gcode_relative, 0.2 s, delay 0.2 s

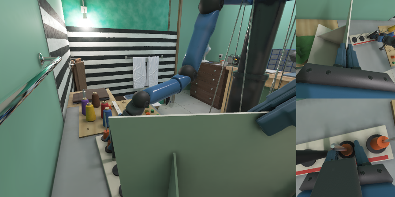R 654 -324 44, 56 -25 -79, -41 -91 0, 44. L 710 133 353, 41 -60 -69, -70 -69 18, 7. Base. Camera 937 132 443, -70 -62 -36, -67 74 2

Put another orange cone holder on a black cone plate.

T1 G91 G1 X-29.7 Y-0.1 Z18.4
T2 G91 G1 X0.0 Y0.0 Z0.0 A0.0 B0.0 C0.0 S0.0
